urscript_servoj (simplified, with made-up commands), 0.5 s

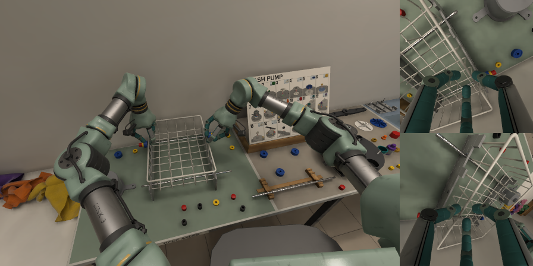R joints 87 4 -74 60 -110 95 109, 583 110 1026, -6 50 -86, -10 86 50, 25, tips 0 -21 146, 18 11 146, -17 10 146. L joints 92 43 -77 68 -141 130 74, 591 363 1029, 0 0 -100, -11 99 0, 26, tips 0 21 147, 19 -10 147, -19 -10 147. Torso joints 367. Base. Camera 42 176 1571, 72 -3 -69, -6 -100 -2
right: servoj([1.5181, 0.0685, -1.2850, 1.0418, -1.9162, 1.6619, 1.9036])
right: rq_move(210)
right: set_thumb([0.000, -0.021, 0.146])
right: set_index([0.018, 0.011, 0.146])
right: set_middle([-0.017, 0.010, 0.146])
left: servoj([1.6044, 0.7572, -1.3511, 1.1854, -2.4554, 2.2606, 1.2848])
left: rq_move(207)
left: set_thumb([0.000, 0.021, 0.147])
left: set_index([0.019, -0.010, 0.147])
left: set_middle([-0.019, -0.010, 0.147])
set_torso([0.367])
set_base([0.000, 0.000, 0.0000])

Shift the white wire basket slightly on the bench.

right: servoj([1.4834, 0.0470, -1.2924, 1.0378, -1.9299, 1.6247, 1.9217])
right: set_middle([-0.018, 0.010, 0.146])
left: servoj([1.5458, 0.7632, -1.3270, 1.2007, -2.4547, 2.2131, 1.3249])
left: rq_move(208)
set_base([0.000, 0.000, -0.0002])
